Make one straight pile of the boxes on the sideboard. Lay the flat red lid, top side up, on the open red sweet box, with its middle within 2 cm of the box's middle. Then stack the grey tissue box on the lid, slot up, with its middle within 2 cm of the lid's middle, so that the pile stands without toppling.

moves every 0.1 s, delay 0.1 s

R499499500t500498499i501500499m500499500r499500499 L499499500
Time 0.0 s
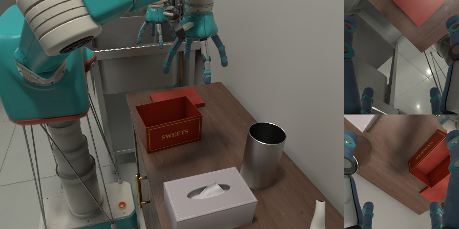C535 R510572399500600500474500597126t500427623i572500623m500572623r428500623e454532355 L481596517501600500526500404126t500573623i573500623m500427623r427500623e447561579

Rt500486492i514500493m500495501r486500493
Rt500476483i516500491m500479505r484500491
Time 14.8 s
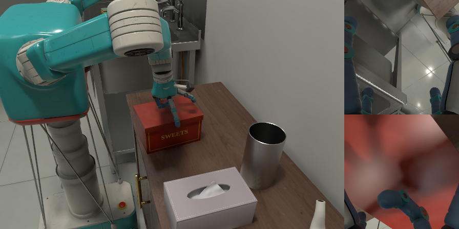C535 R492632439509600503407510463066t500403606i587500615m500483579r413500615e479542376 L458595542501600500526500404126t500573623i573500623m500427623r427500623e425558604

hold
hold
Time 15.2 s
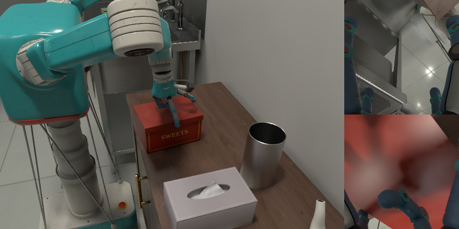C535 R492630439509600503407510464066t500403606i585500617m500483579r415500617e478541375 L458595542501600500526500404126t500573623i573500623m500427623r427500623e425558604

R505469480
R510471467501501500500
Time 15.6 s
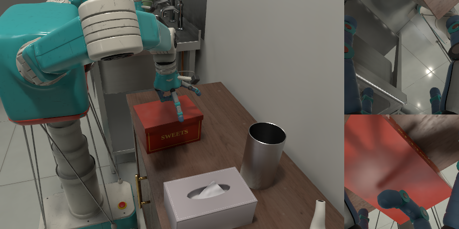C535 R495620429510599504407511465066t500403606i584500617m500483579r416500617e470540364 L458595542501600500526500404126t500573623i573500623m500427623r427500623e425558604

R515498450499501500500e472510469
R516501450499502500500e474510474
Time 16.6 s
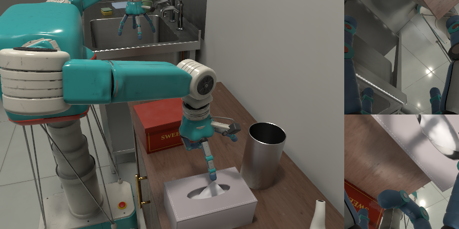C535 R514623371510599503405511470066t500403606i584500617m500483579r416500617e445551340 L458595542501600500526500404126t500573623i573500623m500427623r427500623e425558604

R511515464500501500500
R508517475500501499500
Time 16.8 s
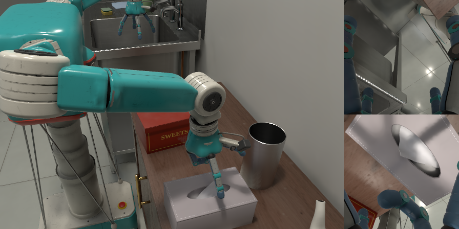C535 R517626363510599504405510471066t500403606i584500617m500483579r416500617e445552340 L458595542501600500526500404126t500573623i573500623m500427623r427500623e425558604

R504516486
R501513494500501500500
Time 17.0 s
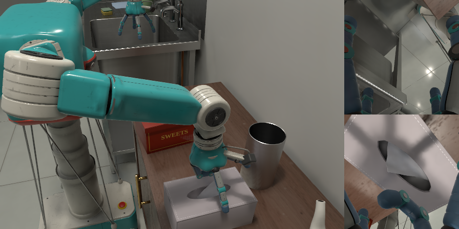C535 R518630359510599504405511471066t500403606i584500617m500483579r416500617e446553340 L458595542501600500526500404126t500573623i573500623m500427623r427500623e425558604

R500508499
hold
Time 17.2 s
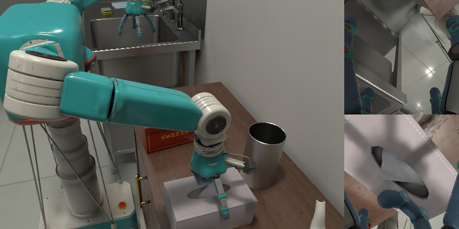C535 R518632359510599504405511472066t500403606i584500617m500483579r416500617e447553340 L458595542501600500526500404126t500573623i573500623m500427623r427500623e425558604

hold
hold
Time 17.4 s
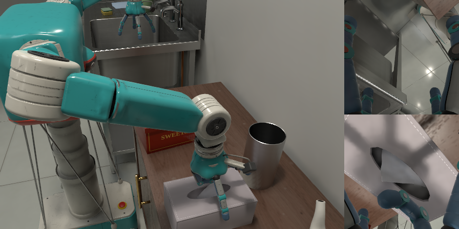C535 R518633359510599504405511472066t500403606i584500617m500483579r416500617e447553341 L458595542501600500526500404126t500573623i573500623m500427623r427500623e425558604

R499509500499500500500
R499518499
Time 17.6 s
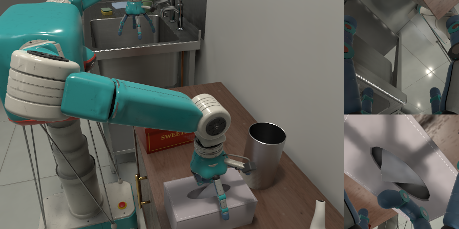C535 R518634359510599503405511472066t500403606i584500617m500483579r416500617e448553341 L458595542501600500526500404126t500573623i573500623m500427623r427500623e425558604

R499513499
R500503500
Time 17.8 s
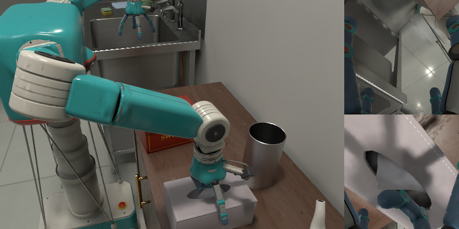C535 R518638359510599503405510472066t500403606i584500617m500483579r416500617e449554341 L458595542501600500526500404126t500573623i573500623m500427623r427500623e425558604

hold
hold
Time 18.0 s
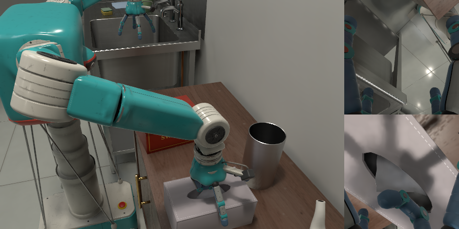C535 R518638359510599503405510472066t500403606i584500617m500483579r416500617e449554341 L458595542501600500526500404126t500573623i573500623m500427623r427500623e425558604

Ri494500504r505500503
Ri488500505r509500504
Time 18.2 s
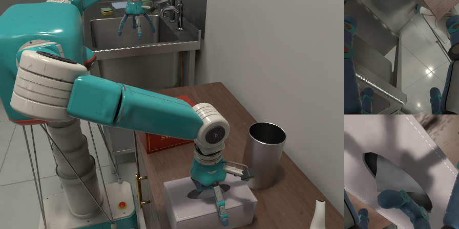C535 R518638359510599503405510472066t500403606i583500618m500483579r416500618e449554341 L458595542501600500526500404126t500573623i573500623m500427623r427500623e425558604

Ri482500508r516500507
Ri484500506r515500506
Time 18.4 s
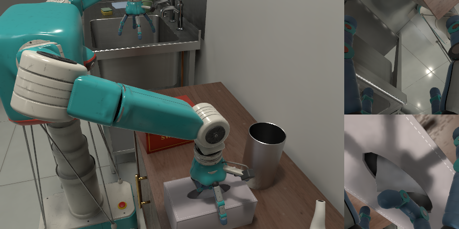C535 R518638359510599503405510472066t500403606i573500622m500483579r424500621e449554341 L458595542501600500526500404126t500573623i573500623m500427623r427500623e425558604

Ri487500503r514500504
Ri491500501r510500502
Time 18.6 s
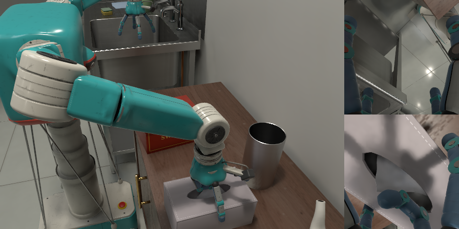C535 R518638359510599503405510472066t500403606i564500625m500483579r433500625e449554341 L458595542501600500526500404126t500573623i573500623m500427623r427500623e425558604

Ri493500500r508500501
Ri490500501r509500501
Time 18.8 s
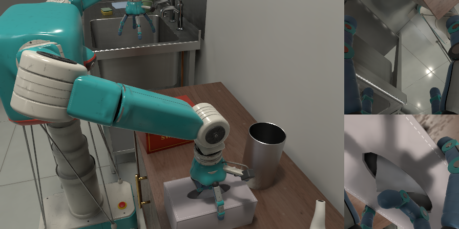C535 R518638359510599503405510472066t500403606i562500625m500483579r436500625e449554341 L458595542501600500526500404126t500573623i573500623m500427623r427500623e425558604

Ri487500501r511500501
Ri484500502r512500502
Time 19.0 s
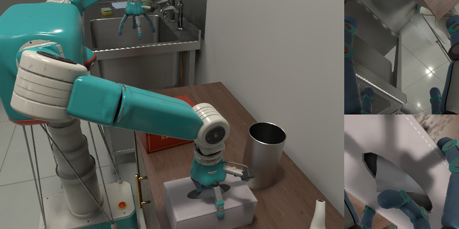C535 R518638359510599503405510472066t500403606i562500625m500483579r437500625e449554341 L458595542501600500526500404126t500573623i573500623m500427623r427500623e425558604

Ri483500502
Rr512500502
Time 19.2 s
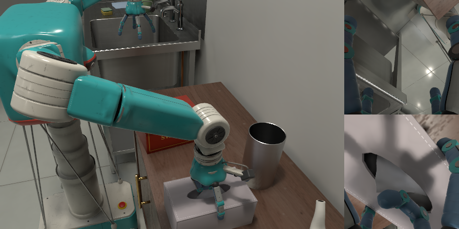C535 R518638359510599503405510472066t500403606i561500625m500483579r436500625e449554341 L458595542501600500526500404126t500573623i573500623m500427623r427500623e425558604

R499496501r513500502
R498487502
